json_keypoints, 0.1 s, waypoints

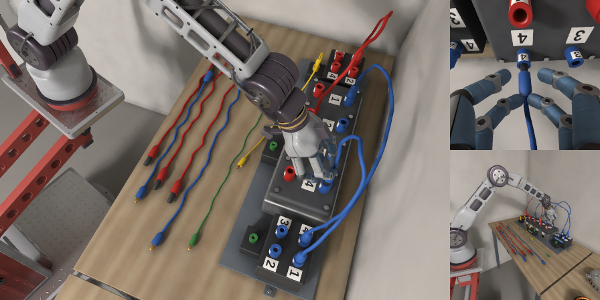R 454 -754 190, 18 -54 -82, 95 30 2, 33, tips 18 -25 147, 18 24 146, -18 10 144, -18 -10 144. Base. Camera 30 -827 852, 41 34 -85, 64 -77 1
{"arm": {"points": [431.8, -689.9, 288.5, 428.5, -762.2, 189.2, 478.8, -746.5, 190.1], "thumb": [18.4, -24.7, 146.6], "index": [18.4, 24.0, 146.3], "middle": [-18.4, 10.0, 144.3], "ring": [-18.4, -9.6, 144.0]}, "base": [0.0, 0.0, 0.000]}

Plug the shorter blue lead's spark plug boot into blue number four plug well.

{"arm": {"points": [431.6, -689.8, 268.9, 428.3, -761.6, 169.3, 478.5, -746.0, 170.3], "thumb": [18.4, -24.8, 146.5], "index": [18.4, 24.1, 146.2], "middle": [-18.4, -8.0, 134.8], "ring": [-18.4, 9.1, 134.3]}, "base": [-0.4, -0.1, 0.000]}
